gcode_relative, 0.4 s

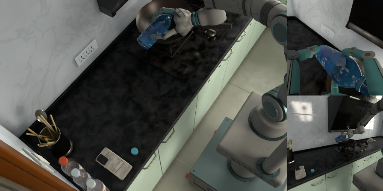R 660 -79 1059, 83 42 -37, 39 -91 -15, 90, tips 0 -64 179, 34 15 177, -56 30 179. Camera 59 656 2047, 37 -35 -86, -80 -60 -10

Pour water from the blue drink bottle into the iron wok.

G91 G1 X11.7 Y-25.3 Z-6.9 A10.4 B4.8 C0.5 S74.7
